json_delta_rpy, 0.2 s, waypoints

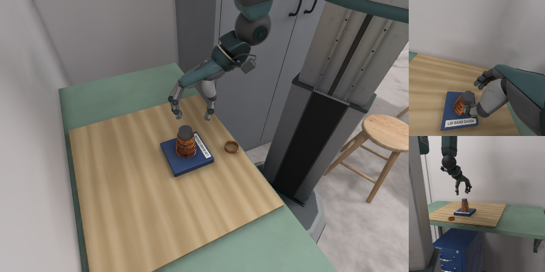R 431 -213 166, 26 14 -95, 58 -81 4, 55, tips 15 12 124, 21 82 125, 4 82 125. Base. Camera 762 80 560, -54 -42 -73, -63 78 2

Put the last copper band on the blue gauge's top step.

{"arm": {"position": {"x": -29.7, "y": 23.5, "z": -2.0}, "rotation": {"roll": 0.5, "pitch": -0.9, "yaw": -0.9}, "thumb": {"thumb_x": 0.2, "thumb_y": -1.0, "thumb_z": 0.0}, "index": {"index_x": -0.1, "index_y": -0.2, "index_z": 0.0}, "middle": {"middle_x": 0.0, "middle_y": 0.1, "middle_z": 0.0}}, "base": {"forward": -0.2, "left": 0.0, "turn_left": 0.0}}
